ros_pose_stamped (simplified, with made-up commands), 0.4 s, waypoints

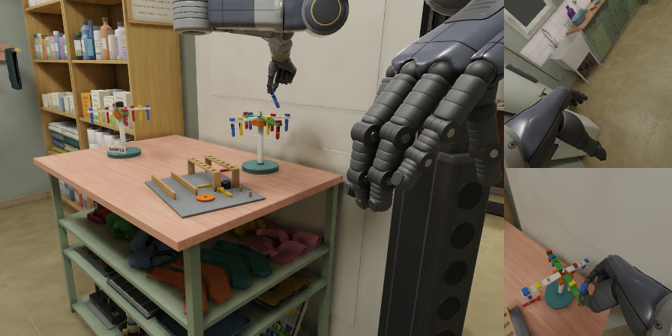R 75 -583 1120, 19 -29 -94, -71 -70 7, 9, tips 15 30 124, 15 62 125, 7 44 69, -10 41 61, -22 40 55. L 284 405 1129, 0 0 -100, -100 0 0, 96, tips 15 12 123, 21 -106 124, 4 -106 125, -13 -107 122, -28 -104 102. Base. Camera 486 626 1215, -26 -92 -28, -96 27 0
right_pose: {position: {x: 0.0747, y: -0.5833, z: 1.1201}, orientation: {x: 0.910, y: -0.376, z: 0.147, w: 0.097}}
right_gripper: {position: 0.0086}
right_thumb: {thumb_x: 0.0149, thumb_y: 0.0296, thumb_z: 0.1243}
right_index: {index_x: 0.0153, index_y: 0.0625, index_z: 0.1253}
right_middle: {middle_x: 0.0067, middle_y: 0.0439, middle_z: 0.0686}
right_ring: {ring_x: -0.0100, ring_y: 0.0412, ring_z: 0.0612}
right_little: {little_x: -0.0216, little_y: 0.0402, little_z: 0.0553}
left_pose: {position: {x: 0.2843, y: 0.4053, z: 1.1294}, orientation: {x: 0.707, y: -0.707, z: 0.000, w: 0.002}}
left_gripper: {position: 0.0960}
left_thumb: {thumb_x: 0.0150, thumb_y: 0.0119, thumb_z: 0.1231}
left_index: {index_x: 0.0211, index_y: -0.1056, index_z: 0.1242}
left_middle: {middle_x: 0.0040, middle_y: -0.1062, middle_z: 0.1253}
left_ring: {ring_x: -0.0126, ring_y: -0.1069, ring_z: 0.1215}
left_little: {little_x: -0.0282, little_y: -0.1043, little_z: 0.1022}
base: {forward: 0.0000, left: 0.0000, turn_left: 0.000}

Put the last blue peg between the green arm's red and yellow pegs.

right_pose: {position: {x: 0.0628, y: -0.5954, z: 1.1018}, orientation: {x: 0.803, y: -0.494, z: 0.266, w: 0.202}}
right_gripper: {position: 0.0000}
right_thumb: {thumb_x: 0.0155, thumb_y: 0.0342, thumb_z: 0.1233}
right_index: {index_x: 0.0162, index_y: 0.0591, index_z: 0.1245}
right_middle: {middle_x: 0.0066, middle_y: 0.0438, middle_z: 0.0684}
right_ring: {ring_x: -0.0101, ring_y: 0.0414, ring_z: 0.0612}
right_little: {little_x: -0.0213, little_y: 0.0402, little_z: 0.0553}
left_pose: {position: {x: 0.2842, y: 0.4054, z: 1.1293}, orientation: {x: 0.707, y: -0.707, z: 0.000, w: 0.001}}
